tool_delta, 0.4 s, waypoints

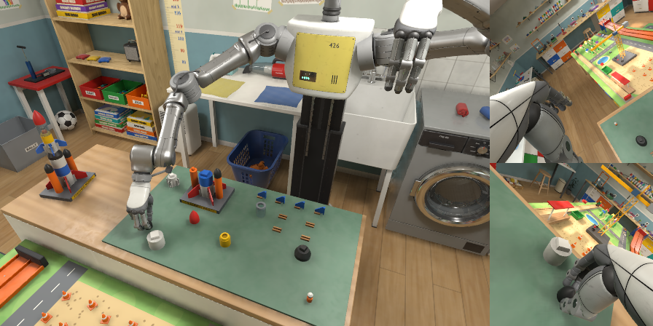R -351 797 741, 0 100 0, -15 0 -99, 20, tips 15 32 135, 26 67 136, 7 68 136, -11 46 61. L 310 235 625, 0 100 0, 39 0 92, 104, tips 9 10 133, 25 -112 135, 6 -113 135, -11 -113 131. Base. Camera 830, -1 59 81, 100 1 0

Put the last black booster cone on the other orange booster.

R507487465500500500485t500512497i499493498m500494498r500501499 L500500500500500500500 B500500500
